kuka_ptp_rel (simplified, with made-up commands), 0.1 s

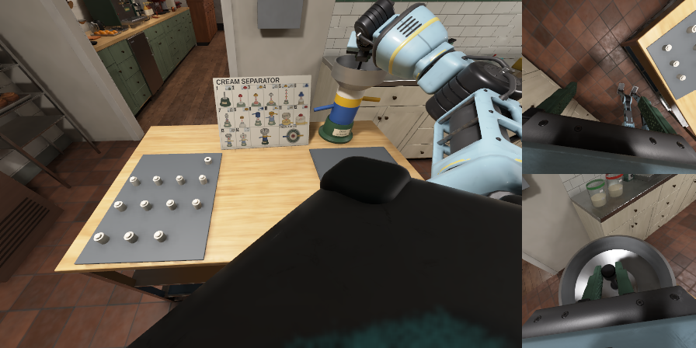R joints 126 79 -91 64 -138 71 54, 480 -836 1184, 30 -76 -57, -92 -38 2, 23. L joints 141 62 -103 92 105 -104 30, 472 410 1160, 0 0 -100, 0 -100 0, 110. Torso joints 461. Base. Head -40 48. Camera 140 -51 1376, 51 -43 -74, -64 -77 0

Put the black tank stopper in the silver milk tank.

R: GRIP(39.7)
